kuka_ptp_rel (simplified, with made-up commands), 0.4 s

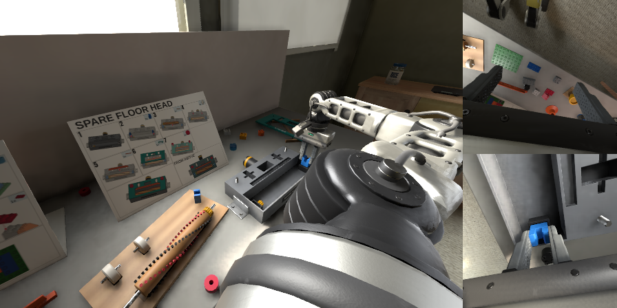R joints 102 121 -102 80 -96 88 -113, 125 -685 61, 0 1 -100, 96 -29 -1, 26. L joints 132 56 -80 126 138 -109 81, 237 194 345, 0 0 -100, 0 100 0, 110. Torso joints 325. Base. Head -59 35. Camera 85 -76 456, 42 -71 -57, -86 -51 0

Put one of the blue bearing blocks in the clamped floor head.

R: PTP_REL {A1 0.12, A2 0.06, A3 -1.52, A4 -0.05, A5 0.08, A6 -1.56, A7 0.27}
R: GRIP(21.7)
